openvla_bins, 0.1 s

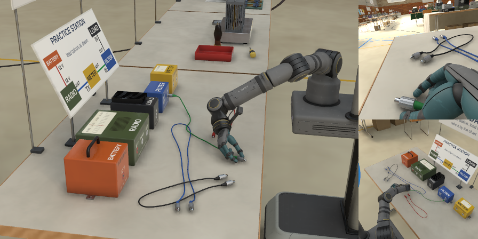R 199 129 1704, 62 76 -17, -59 33 -73, 17, tips 14 18 105, 13 59 105, 5 37 62. Base. Camera 821, 1 -91 -41

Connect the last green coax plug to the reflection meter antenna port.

128 128 128 128 128 128 39 128 130 128 128 126 128 128 128 128 128 128 128
